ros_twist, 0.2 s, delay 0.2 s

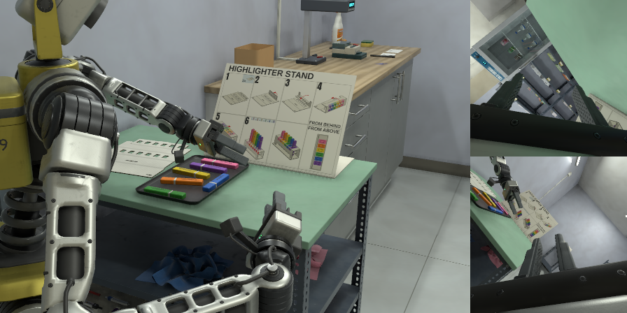R 371 -240 1019, 47 85 22, 28 -38 88, 22. L 498 166 967, 65 -68 -33, 41 68 -60, 80. Base. Camera -81 -1064 1434, 39 86 -33, 91 -41 1

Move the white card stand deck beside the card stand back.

right_twist: {linear: {x: 0.029, y: 0.003, z: -0.093}, angular: {x: 0.73, y: 1.11, z: 0.05}}
right_gripper: {position: 0.022}
left_twist: {linear: {x: -0.027, y: 0.267, z: 0.038}, angular: {x: 0.11, y: -0.50, z: 0.21}}
left_gripper: {position: 0.080}
cmd_vel: {linear: {x: 0.000, y: 0.000}, angular: {z: 0.00}}
